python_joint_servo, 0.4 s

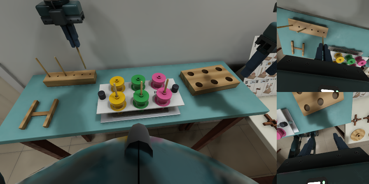R joints 111 73 -88 115 106 -108 38, 367 -333 197, 0 0 -100, 12 -99 0, 68. L joints 113 39 -101 81 107 -96 47, 522 229 195, 0 0 -100, 10 -100 0, 4. Torso joints 354. Base. Head 0 50. Camera 106 0 417, 64 0 -77, 0 -100 0
right.servo_j([1.944, 1.274, -1.536, 2.007, 1.848, -1.878, 0.657])
right.gripper.move(0.068)
left.servo_j([1.968, 0.683, -1.761, 1.410, 1.862, -1.680, 0.814])
left.gripper.move(0.004)
torso.move(0.354)
base.move(0.000, 0.000, 0.000)
head.move(0.002, 0.873)

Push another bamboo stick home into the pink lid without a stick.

left.servo_j([2.032, 0.520, -1.719, 1.429, 1.952, -1.713, 1.014])
left.gripper.move(0.000)
